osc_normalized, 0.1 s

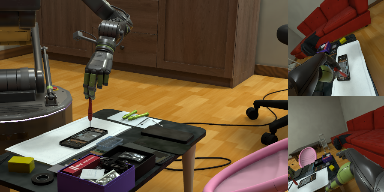R 579 -169 519, 6 86 -50, 97 6 22, 96, tips 15 -12 123, 21 106 124, 4 106 125, -13 107 122, -28 104 102. L 514 267 392, 6 -12 -99, -91 40 -10, 0, tips 13 -41 124, 25 -56 126, 6 -54 125, -11 -43 56, -22 -42 51. Camera 1878 70 796, -93 25 -28, 25 97 2

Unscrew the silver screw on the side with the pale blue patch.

[0.000, 0.000, 0.000, 0.000, 0.000, 0.000, -1.00, 0.000, 0.000, 0.000, 0.000, 0.000, 0.000, 0.000, 0.000, 0.000, 0.000, 0.000, 0.000, 0.000, 0.000, 0.000, -0.004, 0.000, 0.002, -0.001, 0.001, 0.171, 1.00, 0.000, 0.000, 0.000, 0.000, 0.000, 0.000, 0.000, 0.000, 0.000, 0.000, 0.000, 0.000, 0.000, 0.000, 0.000]
